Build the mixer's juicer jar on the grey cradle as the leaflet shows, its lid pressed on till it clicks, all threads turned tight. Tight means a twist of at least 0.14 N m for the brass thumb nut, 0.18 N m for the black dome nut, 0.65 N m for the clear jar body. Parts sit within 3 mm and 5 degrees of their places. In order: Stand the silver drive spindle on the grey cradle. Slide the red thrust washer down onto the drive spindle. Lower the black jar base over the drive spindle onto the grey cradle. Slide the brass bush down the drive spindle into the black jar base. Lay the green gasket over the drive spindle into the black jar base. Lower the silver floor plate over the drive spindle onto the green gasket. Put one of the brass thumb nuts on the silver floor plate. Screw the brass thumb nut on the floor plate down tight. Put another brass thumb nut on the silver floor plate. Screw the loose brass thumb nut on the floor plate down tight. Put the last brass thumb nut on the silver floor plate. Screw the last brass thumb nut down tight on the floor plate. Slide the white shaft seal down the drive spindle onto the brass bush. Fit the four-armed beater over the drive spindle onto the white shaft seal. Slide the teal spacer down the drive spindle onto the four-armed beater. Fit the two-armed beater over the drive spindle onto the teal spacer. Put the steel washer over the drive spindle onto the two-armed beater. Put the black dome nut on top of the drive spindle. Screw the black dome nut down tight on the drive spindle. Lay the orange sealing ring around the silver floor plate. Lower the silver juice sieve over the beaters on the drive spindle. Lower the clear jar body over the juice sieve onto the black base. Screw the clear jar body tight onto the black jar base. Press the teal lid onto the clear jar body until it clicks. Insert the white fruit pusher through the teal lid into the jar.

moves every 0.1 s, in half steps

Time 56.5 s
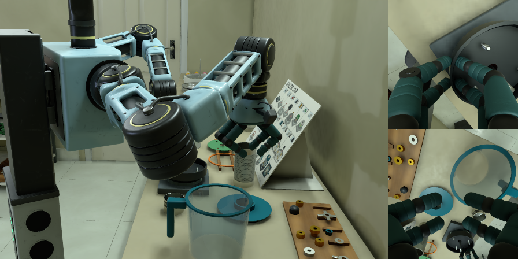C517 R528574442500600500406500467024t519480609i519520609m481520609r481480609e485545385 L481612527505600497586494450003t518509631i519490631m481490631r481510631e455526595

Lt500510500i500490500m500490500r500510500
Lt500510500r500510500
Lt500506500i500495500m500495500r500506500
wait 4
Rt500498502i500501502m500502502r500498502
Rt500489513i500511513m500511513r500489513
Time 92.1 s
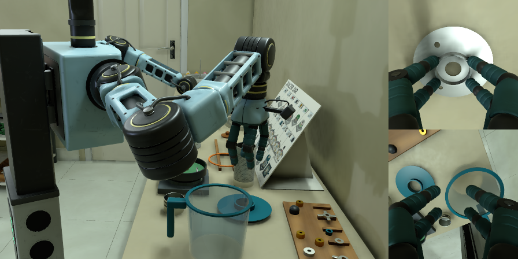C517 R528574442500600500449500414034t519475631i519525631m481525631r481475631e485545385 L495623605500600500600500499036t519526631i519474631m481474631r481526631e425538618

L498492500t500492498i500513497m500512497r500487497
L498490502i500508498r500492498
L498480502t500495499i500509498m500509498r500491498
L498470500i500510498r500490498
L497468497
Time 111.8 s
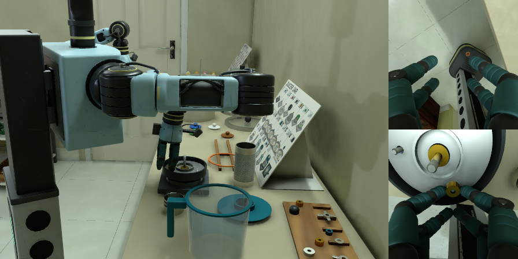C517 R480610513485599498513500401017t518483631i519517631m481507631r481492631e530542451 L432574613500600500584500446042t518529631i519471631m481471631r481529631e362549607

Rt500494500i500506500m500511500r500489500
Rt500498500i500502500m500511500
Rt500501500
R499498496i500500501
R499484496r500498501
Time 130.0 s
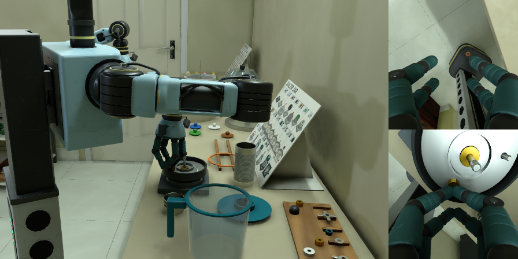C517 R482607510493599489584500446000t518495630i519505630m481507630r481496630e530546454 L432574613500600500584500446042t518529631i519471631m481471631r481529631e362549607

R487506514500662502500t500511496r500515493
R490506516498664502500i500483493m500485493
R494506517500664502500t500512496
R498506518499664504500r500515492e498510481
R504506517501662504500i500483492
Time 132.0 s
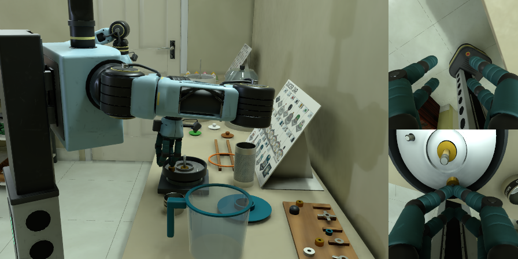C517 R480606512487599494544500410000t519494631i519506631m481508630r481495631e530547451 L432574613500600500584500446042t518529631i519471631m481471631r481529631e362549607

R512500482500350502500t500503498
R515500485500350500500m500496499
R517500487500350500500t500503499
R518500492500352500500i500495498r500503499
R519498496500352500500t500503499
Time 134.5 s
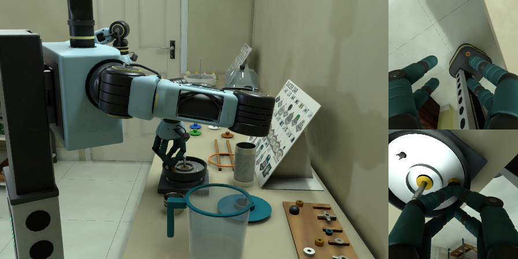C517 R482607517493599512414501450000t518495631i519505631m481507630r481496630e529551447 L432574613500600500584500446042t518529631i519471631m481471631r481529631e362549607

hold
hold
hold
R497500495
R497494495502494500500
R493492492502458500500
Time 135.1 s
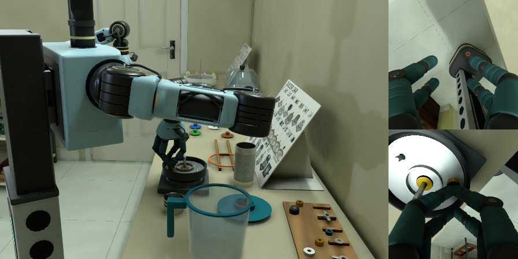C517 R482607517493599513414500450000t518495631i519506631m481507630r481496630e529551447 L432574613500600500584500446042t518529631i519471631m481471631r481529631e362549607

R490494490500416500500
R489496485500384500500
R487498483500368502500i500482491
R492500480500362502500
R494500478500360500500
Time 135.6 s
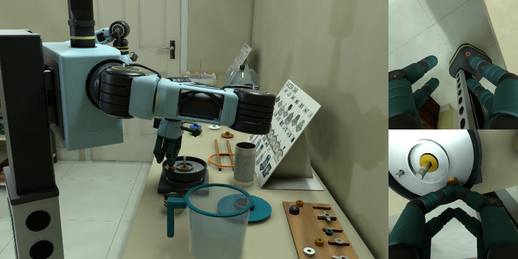C517 R480607514486599503478500403000t518495631i519506631m481507630r481496630e529550448 L432574613500600500584500446042t518529631i519471631m481471631r481529631e362549607

R499500477500360500500e502484519
R503498478500360500500t500508496i500486494m500489495r500511495
R506498481500362500500t500503499i500494498m500497499r500503499
R508500481500360500500i500495498
R512500484500360500500t500503498
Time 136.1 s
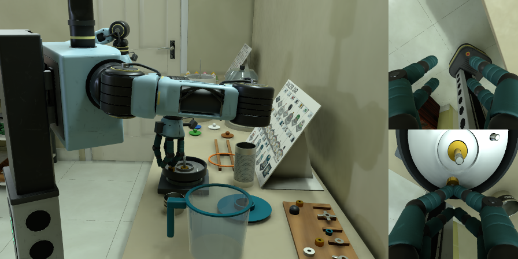C517 R481606510490599490569500427000t518494631i519507632m481507631r481495631e530547452 L432574613500600500584500446042t518529631i519471631m481471631r481529631e362549607

R515500487500360500500t500503498m500497498
R517500489500362500500i500495497
R518500492500362500500
R517500497500360500500
R518500500498368500500t500503499r500503498
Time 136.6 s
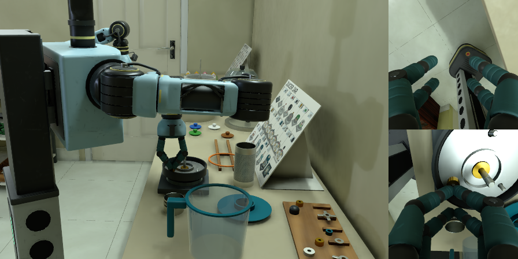C517 R485607509502599486599500516000t518494631i519507631m481508630r481495631e530545456 L432574613500600500584500446042t518529631i519471631m481471631r481529631e362549607

R512506501498404500500
R506512499500454500500t500502499
R495512497500528500500i500496498
R487508495500590500500t500504498i500493497m500494498r500506498e501508494
R480508496500634500500t500509496i500487494m500488495r500512494
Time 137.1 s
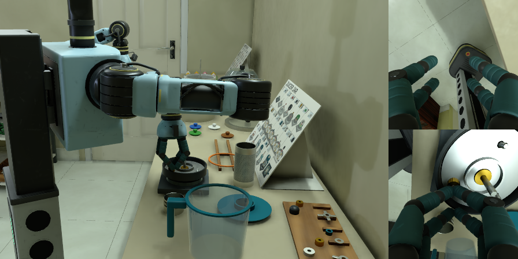C517 R485607509503599486598500519000t518494630i519506630m481507630r481495630e529545456 L432574613500600500584500446042t518529631i519471631m481471631r481529631e362549607

R480508498500652500500t501511495i500483492m500485493r500515492
R479506502500660500500r500515492
R480506506500662502500
R483506511500664502500t501511495
R487506514498664502500i500484492m500485493
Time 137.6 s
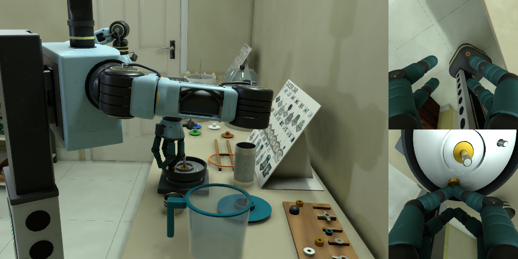C517 R481607511489599492562501421000t518495630i519505630m481506630r481496630e530549452 L432574613500600500584499446042t518529631i519471631m481471631r481529631e362549607

R492506517498664502500r500515493
R496506518500662502500t501512495i500483492
R503506517500662502500e499510475
R504506517500662502500r500516492e500508482
R509508514499664504500
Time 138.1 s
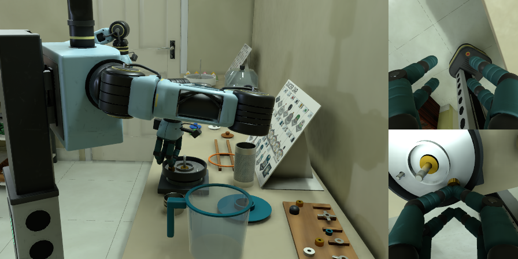C517 R480607515487599505467501406000t518494631i519505630m481507630r481496630e529551448 L432574613500600500584499446042t518529631i519471631m481471631r481529631e362549607

R512506513502656502500
R509500506502614502500
R504494501502558502500i500484492r500515492
R497492495500486502500t500506497i500491495m500491495r500508495
R490494490500426502500t500494499i500504499m500504499r500495499
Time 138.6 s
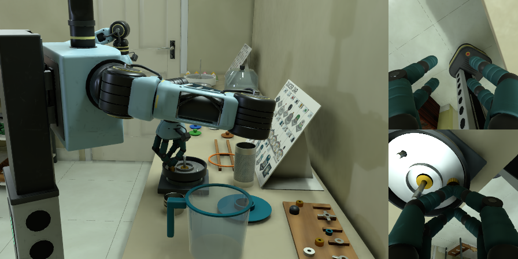C517 R482607517492599512419500441000t518494631i519506631m481507630r481495630e529552447 L433574613500600500584500446042t518529631i519471631m481471631r481529631e362549607

R488496487500388502500t500486500i500513500m500512500r500485500
R489498483500370502500t500487501i500514501m500513501r500485501
R492498480500364500500t500491501
R494500478500362500500e503486515
R496500479500362500500r500498500
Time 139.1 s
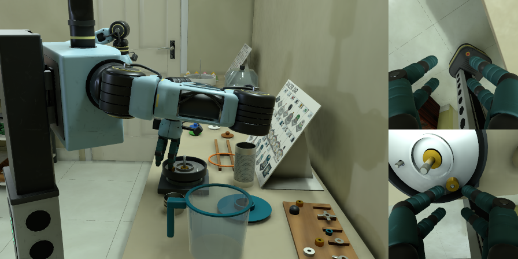C517 R480606514486599502486500401022t518481631i519519631m481519631r481481631e529551449 L432574613500600500584500446042t518529631i519471631m481471631r481529631e362549607

R502500480500362500500
R506498481500362500500
R508498481500370502500
R507500485500406502500
R504500491500448500500
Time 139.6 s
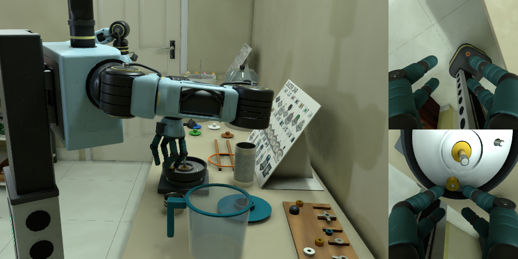C517 R481606510490599489572500431023t518480631i519520631m481520631r481480631e530549452 L432574613500600500584500446042t518529631i519471631m481471631r481529631e362549607

hold
hold
R498500498500498500500
hold
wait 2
R500510498
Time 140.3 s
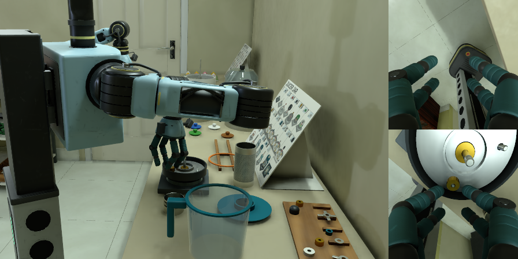C517 R481607510490599488576500435023t518480631i519520631m481520631r481480631e529548453 L432574613500600500584500446042t518529631i519471631m481471631r481529631e362549607

R500520498
R500522498
R500518498t500505500i500494500m500495500r500505500
hold
Rt500505500i500494500
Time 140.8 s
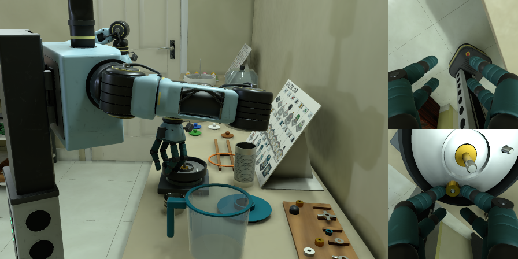C517 R482610510490599488576500435019t518482631i519518632m481518631r481482631e529550453 L432574613500600500584500446042t518529631i519471631m481471631r481529631e362549607

Rt500501500m500495500r500505500
Ri500499499m500495500
Rt500500499r500504500
Rm500495500r500505500
Rm500495500
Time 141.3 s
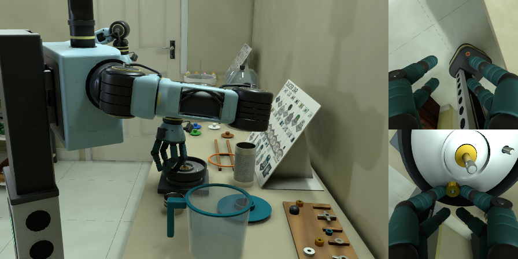C517 R482610510490599488576500435016t518483631i519516631m481512631r481488631e529550453 L432574613500600500584500446042t518529631i519471631m481471631r481529631e362549607

Rm500495500r500505500
Rt500499500m500495500r500505500
Rr500505500
Rt500507498i500489496m500491495r500509495
Rt500515494i500478490m500480488r500519488
Rt500520491i500470484m500472481r500527482
R498500498500502500500m500474482r500526483
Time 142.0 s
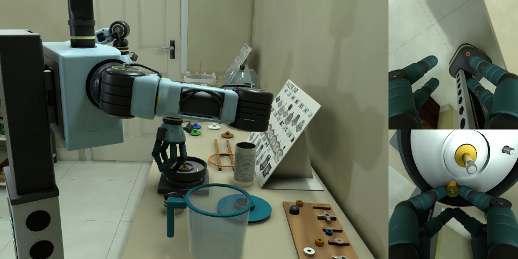C517 R482610510490599488576500435013t518485630i519514631m481505630r481495630e529550453 L432574613500600500584500446042t518529631i519471631m481471631r481529631e362549607

R498500500500516500500m500474483
R496498501502534500500
R495498503502550500500
R495498505500558500500
R495500505500562500500
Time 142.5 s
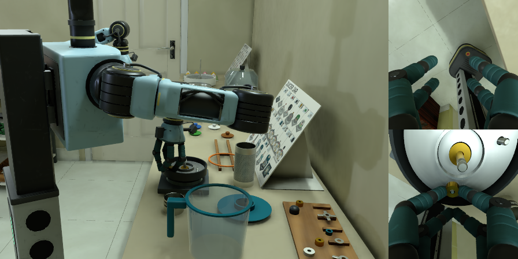C517 R481610511488599491559500419012t518485630i519513631m481505630r481495630e529551452 L432574613500600500584500446042t518529631i519471631m481471631r481529631e362549607

R497500505500562500500
R497500505500560500500
R497498503500556500500e500500492
R500498502500548500500
R500498502500540500500
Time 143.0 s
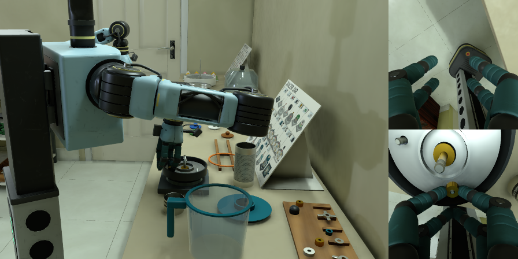C517 R480610513485599496523500403012t518485630i519513630m481505630r481495630e529552450 L432574613500600500584500446042t518529631i519471631m481471631r481529631e362549607

R500500500502526500500
hold
hold
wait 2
Rt501509497i500485494m500486493r500514493
Rt501500500i500501500m500501500r500501500
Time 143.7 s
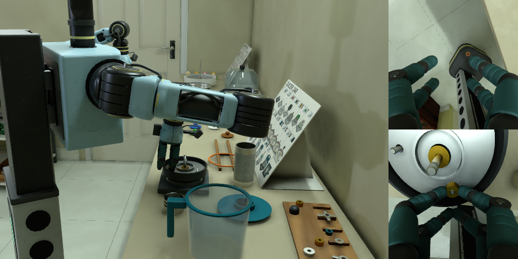C517 R480610513485599499512500401013t518485630i519513631m481505630r481494630e529552449 L432574613500600500584500446042t518529631i519471631m481471631r481529631e362549607

Rt500498500i500502500m500502500r500498500
Rt500497500i500504500m500504500r500496500
Rt500497500i500504500r500496500
Rm500503500
Ri500503500r500498500
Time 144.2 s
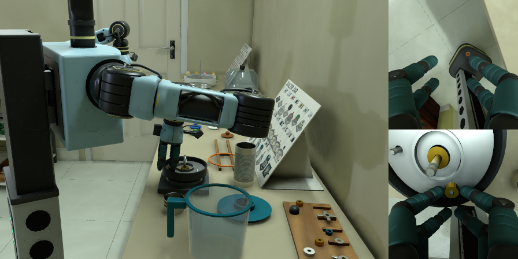C517 R480610513485599499511500401022t518480631i519518631m481510630r481490631e529552449 L432574613500600500584500446042t518529631i519471631m481471631r481529631e362549607

Rt500502500
Rt500503499
hold
hold
Rt500502500
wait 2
R499500494500462498500t500501500m500508500r500493500
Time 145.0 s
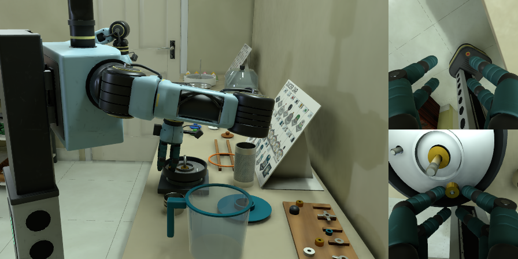C517 R480610513485599499511500401021t518482630i519519631m481511631r481489630e529552449 L432574613500600500584500446042t518529631i519471631m481471631r481529631e362549607

R500500490500424498500t500499500i500501500r500492500
R503500486500392500500m500508500
R505498485500388500500t501499501i500496501m500496501r500504501
R504498489500416500500t501499501i500496501m500496501r500504501
R502500492500452500500
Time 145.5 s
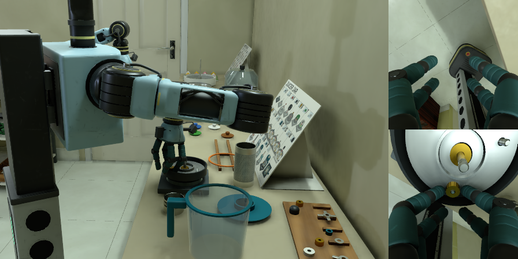C517 R481610511489599490566500425020t519481631i519517631m481515631r481485631e529551452 L432574613500600500584500446042t518529631i519471631m481471631r481529631e362549607

R501500496i500495500m500494500r500505500
Ri500499500m500494500r500506500
Rm500494500r500506500
Rm500494500r500506500
Rt500504499i500494498m500495498r500505498
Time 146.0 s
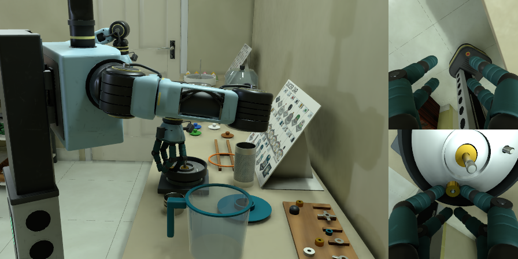C517 R481610511490599489572500431020t519481631i519517632m481508632r481492631e529550453 L432574613500600500584500446042t518529631i519471631m481471631r481529631e362549607

Rt500512496i500482493m500485492r500515492
Rt500518492i500472486m500476484r500524484
R498500498500502500500t500519491i500471484m500473482r500526482
R498500498500510500500t500519491i500471483r500526482
R498500500500522500500i500471484r500526483
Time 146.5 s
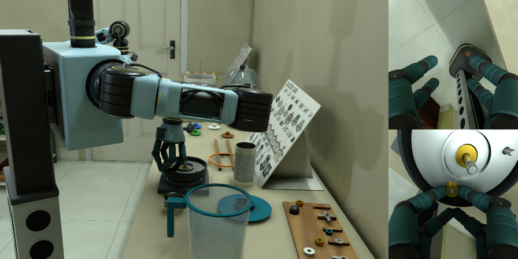C517 R481610511490599489572500431013t519484630i519513631m481505630r481495630e529551453 L432574613500600500584500446042t518529631i519471631m481471631r481529631e362549607

R498500502500532500500
R498500502500538500500
R498500502500540500500
R498500502500540500500
R500500502500536500500
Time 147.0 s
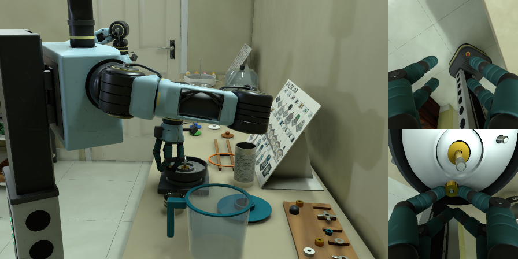C517 R480610512487599492553500415013t518484630i519513630m481505630r481495630e529551452 L432574613500600500584499446042t518529631i519471631m481471631r481529631e362549607

R500500500502528500500
R502500500502518500500
R504500499
hold
hold
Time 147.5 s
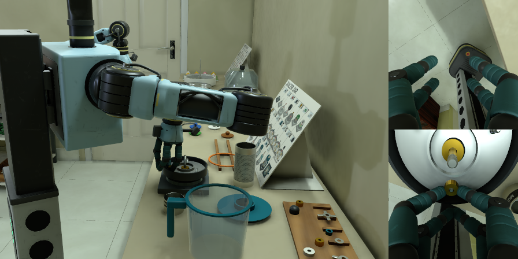C517 R480610512486599494542500409012t518484630i519512630m481505630r481495630e529552451 L432574613500600500584500446042t518529631i519471631m481471631r481529631e362549607

Rt501515494i500479490m500480488r500520488
Rt500505498i500493497m500493496r500507496
Rt500499500i500501500m500501500r500499500
Rt500497500i500503500m500503500r500497500
Rt500496500i500505500m500504500r500496500
Ri500504500
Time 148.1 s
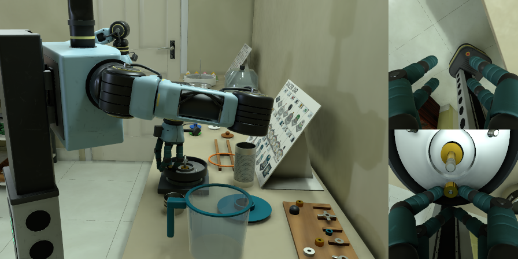C517 R481610512486599494542500409020t518479631i519515630m481509630r481491630e529552451 L433574613500600500584500446042t518529631i519471631m481471631r481529631e362549607

hold
Rt500502500i500502500
Rt500504500m500501500
Rt500504500
Rm500502500r500498500
Rt500502500
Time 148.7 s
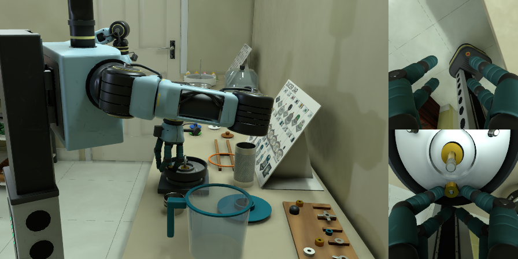C517 R481610512486599494542500409021t518481631i519518630m481511630r481490630e529552451 L432574613500600500584500446042t518529631i519471631m481471631r481529631e362549607

Rt500502499
Rt500503499
hold
R498500498500498500500
R498500498500488500500e500492508
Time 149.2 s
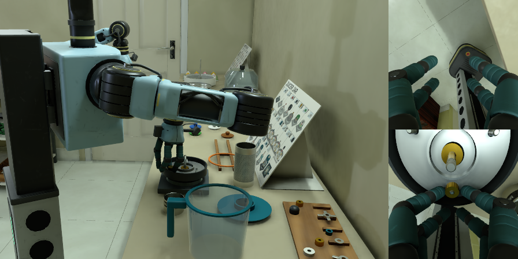C517 R480610512486599494542500409019t518482630i519518630m481512630r481488630e529552451 L432574613500600500584500446042t518529631i519471631m481471631r481529631e362549607

R499500496500478500500t501502500
R499498496500470500500
R499498496500472500500
R499500496500480500500t500501499
Rt500500499
